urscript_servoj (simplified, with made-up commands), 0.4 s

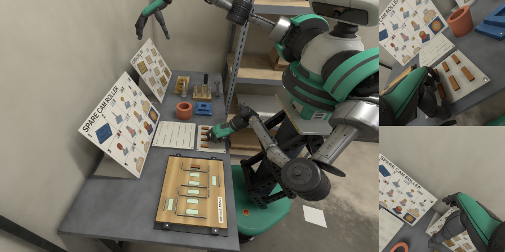R joints 106 24 -77 55 -107 82 -150, 655 -159 432, -3 1 -100, 100 0 -3, 96, tips 15 -12 123, 21 106 124, 4 106 125, -13 107 122, -28 104 102. L joints 43 37 -87 120 7 -80 83, 351 29 7, 1 -1 -100, -100 9 -1, 31, tips 16 -15 108, 16 -78 108, 6 -44 74, -10 -40 66, -22 -39 59. Torso joints 364. Base. Camera 506 624 657, -1 -73 -68, -100 -1 3
right: servoj([1.8505, 0.4200, -1.3503, 0.9571, -1.8695, 1.4314, -2.6175])
right: rq_move(0)
right: set_thumb([0.015, -0.012, 0.123])
right: set_index([0.021, 0.106, 0.124])
right: set_middle([0.004, 0.106, 0.125])
right: set_ring([-0.013, 0.107, 0.122])
right: set_little([-0.028, 0.104, 0.102])
left: servoj([0.7542, 0.6527, -1.5100, 2.0951, 0.1147, -1.3919, 1.4423])
left: rq_move(173)
left: set_thumb([0.016, -0.015, 0.108])
left: set_index([0.016, -0.078, 0.108])
left: set_middle([0.006, -0.044, 0.074])
left: set_ring([-0.010, -0.040, 0.066])
left: set_little([-0.022, -0.039, 0.059])
set_torso([0.364])
set_base([0.000, 0.000, 0.0000])

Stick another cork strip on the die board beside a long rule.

left: servoj([0.7529, 0.6499, -1.5106, 2.0889, 0.1122, -1.3881, 1.4427])
left: rq_move(192)
left: set_thumb([0.016, -0.020, 0.107])
left: set_index([0.016, -0.073, 0.108])
left: set_middle([0.006, -0.043, 0.074])
left: set_little([-0.021, -0.039, 0.059])
set_base([0.000, 0.000, 0.0001])
